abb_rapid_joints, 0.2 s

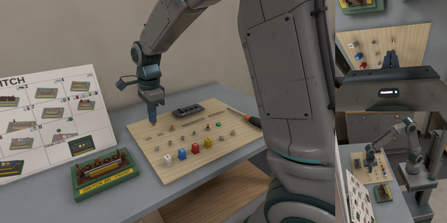R joints -26 16 -19 110 6 55 -85, 506 80 942, 0 0 -100, 100 -1 0, 2. Torso joints 431. Camera 14 280 1270, 77 -41 -49, -49 -87 -4
MoveAbsJ [-26.2,16.3,-18.6,109.5,6.1,54.8,-84.9], vmax, fine, tool0;
g_MoveTo 1.8;
Set_torso [430.9];

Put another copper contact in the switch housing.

MoveAbsJ [-30.8,15.7,-16.6,109.1,5.1,55.7,-77.8], vmax, fine, tool0;
g_MoveTo 0.0;
